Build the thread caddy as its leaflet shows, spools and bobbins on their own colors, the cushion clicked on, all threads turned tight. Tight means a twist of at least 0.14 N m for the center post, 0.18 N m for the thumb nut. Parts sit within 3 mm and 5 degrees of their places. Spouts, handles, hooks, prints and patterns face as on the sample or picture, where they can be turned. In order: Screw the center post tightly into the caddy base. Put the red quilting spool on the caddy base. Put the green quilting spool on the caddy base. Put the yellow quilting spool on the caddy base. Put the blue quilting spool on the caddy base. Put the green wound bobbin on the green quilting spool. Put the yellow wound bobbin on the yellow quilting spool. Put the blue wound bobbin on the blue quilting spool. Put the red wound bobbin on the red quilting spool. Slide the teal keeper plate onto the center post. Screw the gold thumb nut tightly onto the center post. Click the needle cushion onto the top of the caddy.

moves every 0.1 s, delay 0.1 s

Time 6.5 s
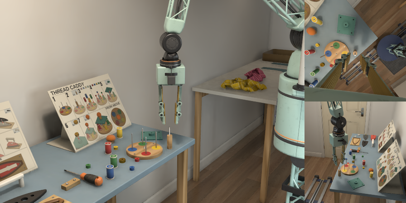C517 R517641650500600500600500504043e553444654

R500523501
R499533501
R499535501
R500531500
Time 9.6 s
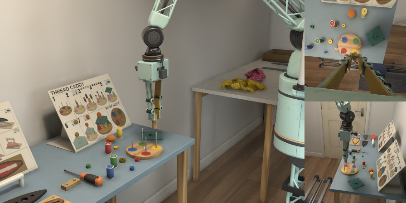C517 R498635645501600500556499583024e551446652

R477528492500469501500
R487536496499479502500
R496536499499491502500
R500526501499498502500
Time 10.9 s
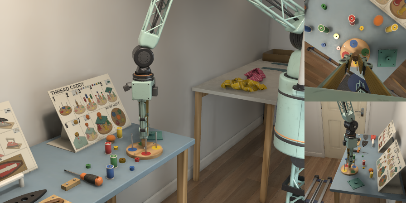C517 R488654642500600500515500599024e538463649

R500505500
R500505500
R500506500
R500506500
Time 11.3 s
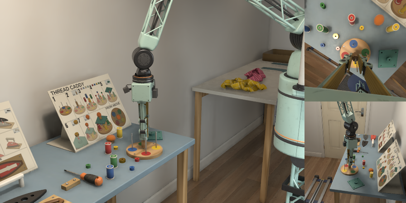C517 R488656642500600500515500599023e537465649

R500500500
hold
hold
hold
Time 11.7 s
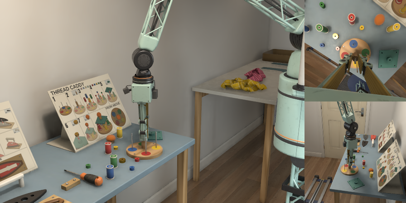C517 R488657642500600500515500599023e537465649

hold
hold
R500500500500517500500
R500500500500534500500
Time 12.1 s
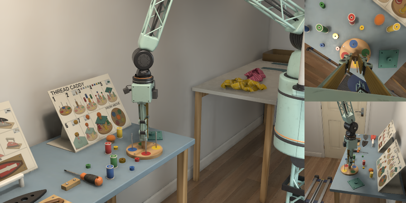C517 R488657642500600500517500598023e537465649

R500500500500540500500
R500500500500541500500
R500500500500541500500
R500500500500541500500
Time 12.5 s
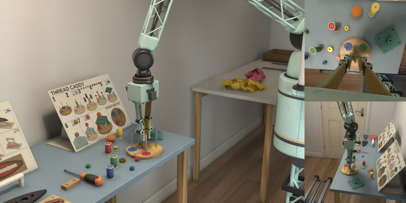C517 R488657642500600500571500571023e537465649

R500500500500540500500
R500500500500540500500
R500500500500541500500
R500500500500541500500
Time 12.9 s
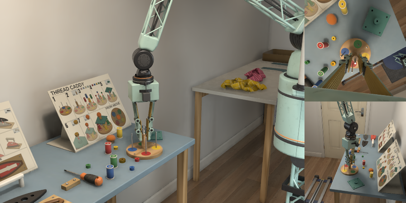C517 R488657642500600500598500518023e537465649

R500500500500541500500
R500500500500540500500
R500500500500540500500
R500500500500541500500
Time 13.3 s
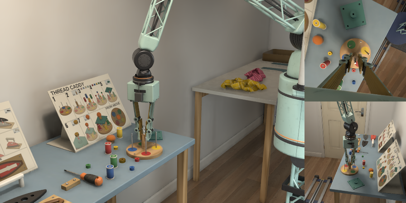C517 R488657642500600500591500458023e537465649

R500500500500541500500
R500500500500540500500
R500500500500541500500
R500500500500541500500
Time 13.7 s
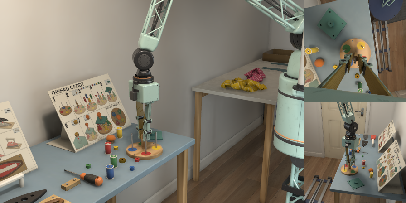C517 R488657642500600500549500413023e537465649

R500500500500540500500
R500500500500541500500
R500500500500541500500
R500500500499541500500
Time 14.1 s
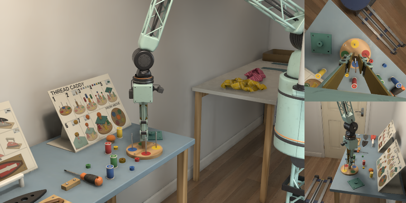C517 R488657642500600500490500401023e537465649

R500500500500540500500
R500500500500541500500
R500500500499541500500
R500500500500541500500
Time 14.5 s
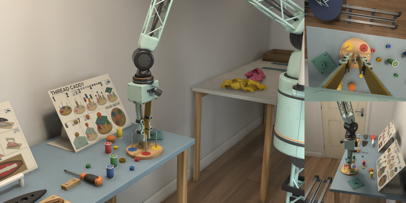C517 R488657642500600500434500425023e537465649

R500500500500541500500
R500500500500540500500
R500500500499540500500
R500500500500541500500
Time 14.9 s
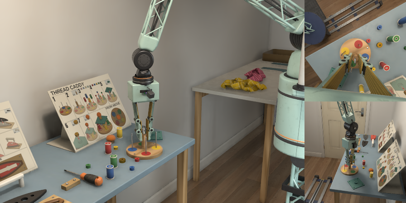C517 R488657642500600500401500484023e537465649

R500500500500541500500
R500501499500541500500
R500501500500540500500
R500501500500540500500
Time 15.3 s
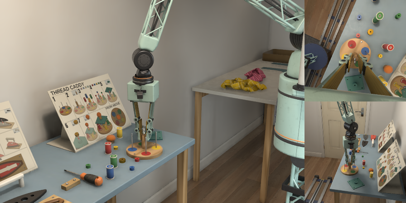C517 R488657642500600500407500537023e537466649

R500501500500541500500
R500501500500541500500
R500501500500540500500
R500501500500530500500
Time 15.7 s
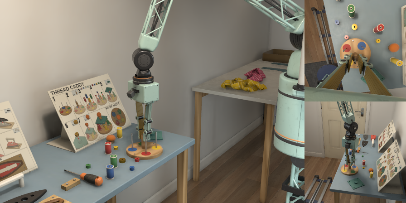C517 R488657642500600500445500584023e537466649

R500501500500514500500
hold
hold
R500500500
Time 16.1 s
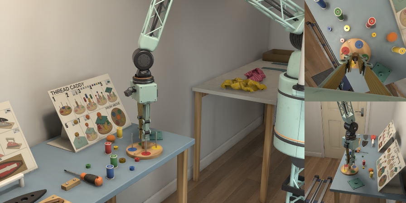C517 R488657642500600500463500593023e537466649

hold
hold
hold
hold
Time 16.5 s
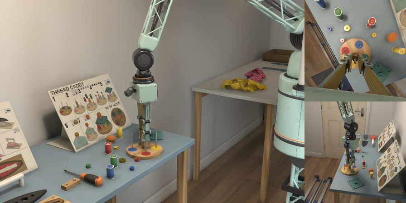C517 R488657642500600500463500593023e537466649

hold
hold
hold
R500500500500500500510
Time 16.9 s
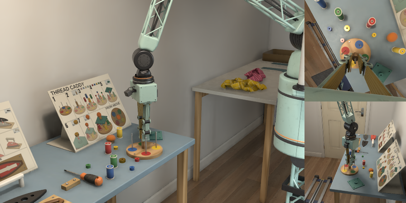C517 R488657642500600500463500593023e537466649

R500500500500500500509
hold
hold
hold
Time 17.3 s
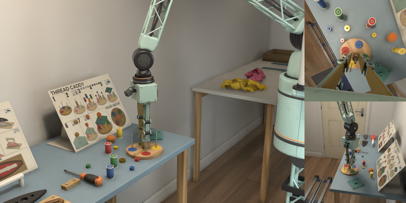C517 R488657642500600500463500593033e537466649

R500500500500488500500
R500500500500472500500
R500501500500462500500
R500501500500459500500
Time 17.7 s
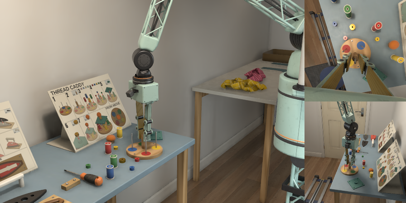C517 R488657642500600500439500579033e537466649

R499500500500459500500
R500500500500459500500
R500500500500459500500
R500500500500459500500
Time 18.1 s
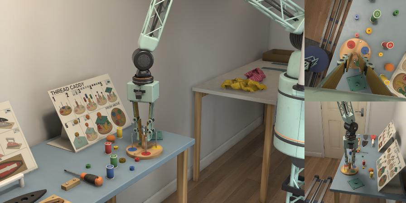C517 R488657642500600500404500529033e537466649

R500500500500459500500
R500500500500459500500
R500500500500459500500
R500500500500459500500
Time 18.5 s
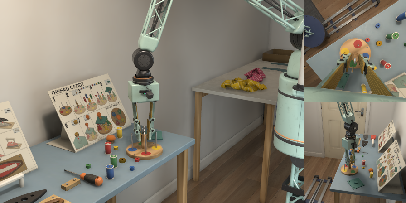C517 R488657642500600500405500468033e537466649

R500500500500459500500
R500500500500459500500
R500500500500459500500
R500500500500459500500
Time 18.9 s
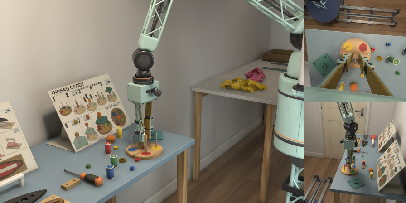C517 R488657642500600500442500419033e537466649

R500500500500459500500
R500500500500459500500
R500500500500459500500
R500500500500459500500
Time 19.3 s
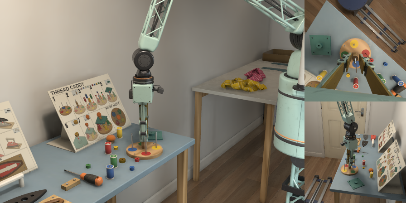C517 R488657642500600500500500400033e537466649

R500500500500459500500
R500500500500459500500
R500500500500460500500
R500500500500460500500
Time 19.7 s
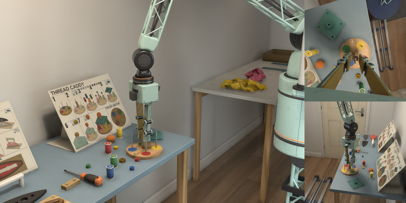C517 R488657642500600500558500419033e537466649

R500500500500459500500
R500500500500458500500
R500500500500459500500
R500500500500459500500
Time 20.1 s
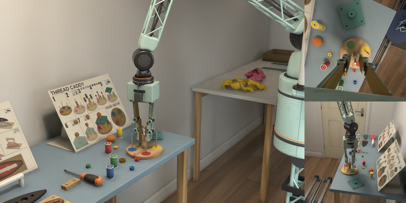C517 R488657642500600500595500468033e537466649

R500500500500459500500
R500500500500459500500
R500500500500459500500
R500500500500459500500
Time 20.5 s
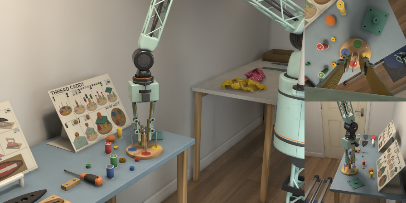C517 R488657642500600500596500529033e537466649

R500500500500460500500
R500500500500460500500
R500500500500459500500
R500500500500459500500
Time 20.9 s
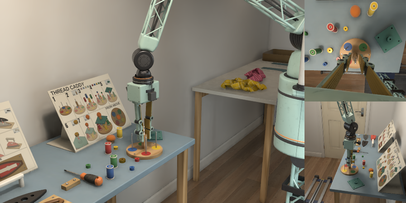C517 R488657642500600500561500579033e537466649

R500500500500459500500
R500500500500465500500
R500500500500481500500
hold
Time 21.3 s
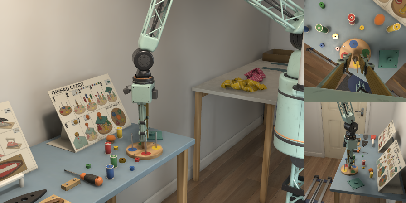C517 R488657642500600500511500599033e537466649

hold
R500500500500501500467
hold
hold
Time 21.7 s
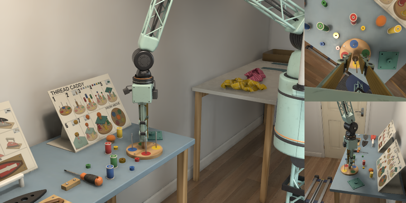C517 R488657642500600500510500599028e537466649

hold
hold
hold
R500500500500517500500
R500500500500534500500
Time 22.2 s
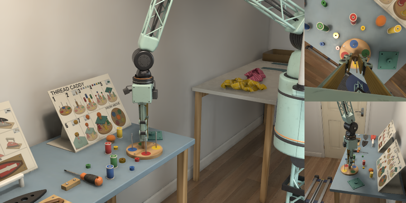C517 R488657642500600500511500599023e537466649

R500500500500541500500
R500500500500541500500
R500500500500541500500
R500500500500541500500
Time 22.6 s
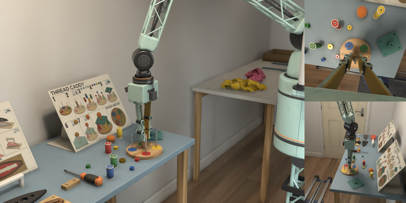C517 R488657642500600500562500579023e537466649

R500500500500541500500
R500500500500541500500
R500500500500541500500
R500500500500541500500
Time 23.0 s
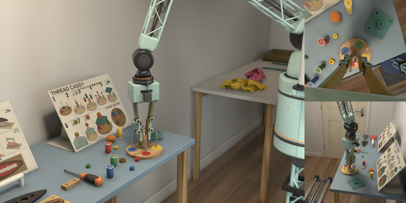C517 R488657642500600500596500528023e537466649

R500500500500541500500
R500500500500541500500
R500500500500541500500
R500500500500541500500
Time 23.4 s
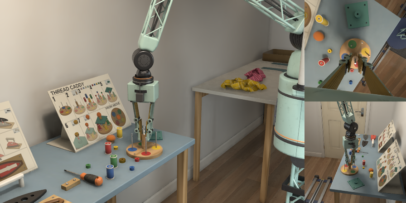C517 R488657642500600500594500467023e537466649

R500500500500541500500
R500500500500541500500
R500500500500541500500
R500500500500541500500
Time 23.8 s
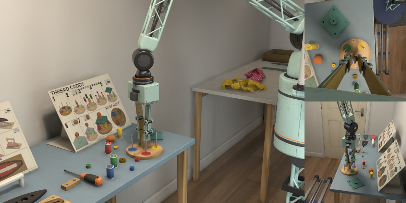C517 R488657642500600500558500418023e537466649

R499500500500540500500
R499500500500541500500
R500500500500541500500
R500499500500541500500
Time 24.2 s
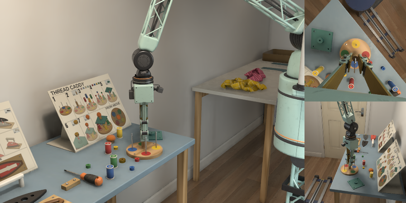C517 R488657642501600500500500400023e537466649

R500499500500541500500
R500499500500541500500
R500499500500541500500
R499499500500541500500
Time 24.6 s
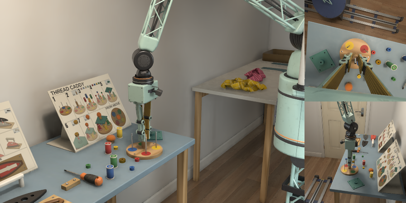C517 R488657642500600500441500419023e537466649

R500499500501541500500
R500499500500541500500
R500499500500541500500
R500499500500541500500
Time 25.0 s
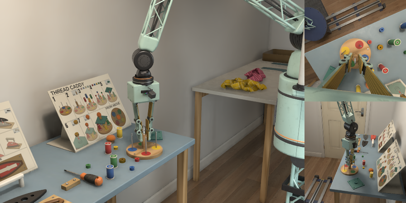C517 R488657642500600500403500476023e537466649

R500499500500540500500
R500499500500541500500
R500499500500541500500
R500499500500541500500
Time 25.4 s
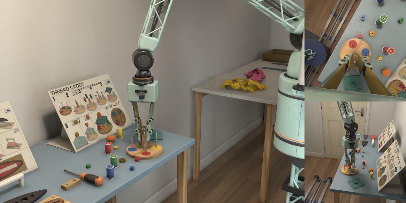C517 R488658642500600500404500529023e537466649

R500499500500541500500
R500499500500541500500
R500499500500540500500
R500499500500530500500
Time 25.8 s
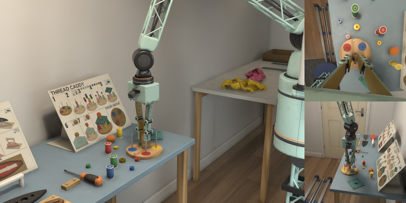C517 R488658642500600500439500579023e537466649

R500499500500514500500
hold
hold
R500499500500500500510
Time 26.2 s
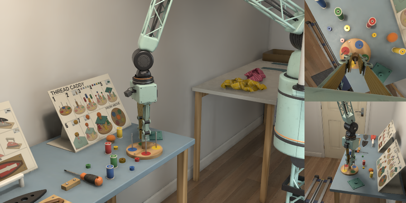C517 R488658642500600500463500593023e537466649

R500499500500500500509
hold
hold
R500500500500496500500
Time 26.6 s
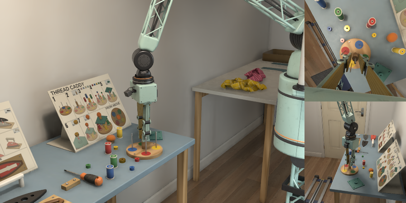C517 R488657642500600500463500593033e537466649

R500500500500481500500
R500500500500466500500
R500501500500459500500
R500500500500459500500
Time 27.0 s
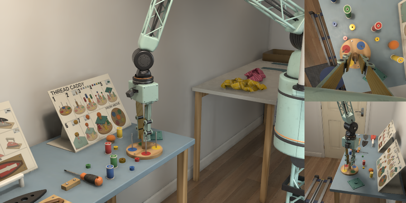C517 R488657642500600500439500579033e537466649

R500500500500459500500
R500500500500459500500
R500500500500459500500
R500500500500459500500
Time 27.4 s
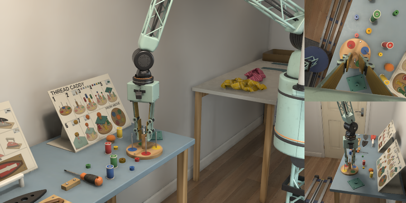C517 R488657642500600500404500529033e537466649

R500500500500459500500
R500500500500459500500
R500500500500459500500
R500500500500459500500
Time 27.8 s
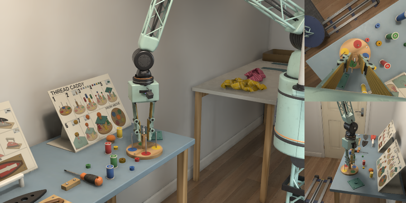C517 R488657642500600500405500468033e537466649

R500500500500459500500
R500500500500459500500
R500500500500460500500
R500500500500459500500
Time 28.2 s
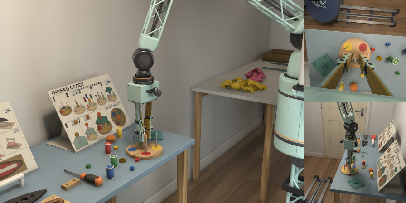C517 R488657641500600500442500419033e537466649

R500500500500459500500
R500500500500459500500
R500500500500459500500
R500500500500459500500
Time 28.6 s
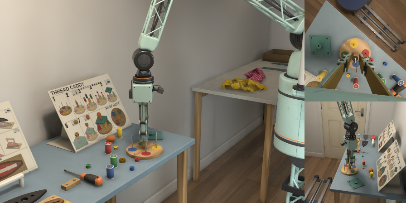C517 R488657641500600500500500400033e537466649

R500500500500459500500
R500500501500459500500
R500500501500459500500
R500500500500459500500
